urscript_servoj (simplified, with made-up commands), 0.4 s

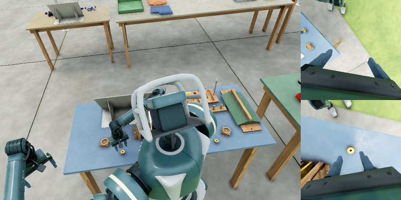R joints 75 15 -106 81 -103 69 -94, 455 -40 79, 0 -1 -100, 27 96 -1, 52. L joints 104 70 -89 101 -83 103 -149, 430 380 376, 0 0 -100, 0 100 0, 110. Torso joints 490. Base. Camera -232 333 1203, 52 -50 -69, -73 -68 -5
right: servoj([1.3042, 0.2697, -1.8440, 1.4188, -1.7944, 1.2082, -1.6443])
right: rq_move(134)
left: servoj([1.8134, 1.2250, -1.5550, 1.7572, -1.4464, 1.7953, -2.5958])
left: rq_move(0)
set_torso([0.490])
set_base([0.000, 0.000, 0.0000])

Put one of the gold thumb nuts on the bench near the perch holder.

right: servoj([1.2414, 0.2418, -1.8632, 1.3362, -1.8232, 1.1478, -1.6753])
